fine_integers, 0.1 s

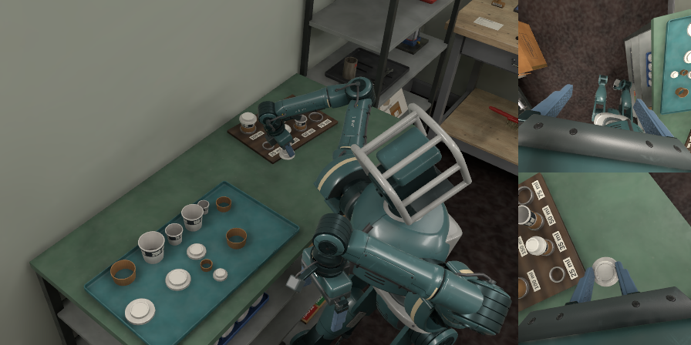R 17 -603 112, -42 -3 -91, -7 100 0, 38. L 377 176 428, 0 0 -100, 0 -100 0, 110. Base. Camera 820 736 1422, -34 -66 -67, -90 44 2
1687,-60317,11190,946,-27024,158,3800,37749,17614,42783,31404,12,12,11000,0,0,0

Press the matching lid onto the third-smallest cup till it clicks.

-1696,-64787,11206,1350,-27001,368,3561,37746,17581,42821,31412,6,18,11000,-28,0,-2
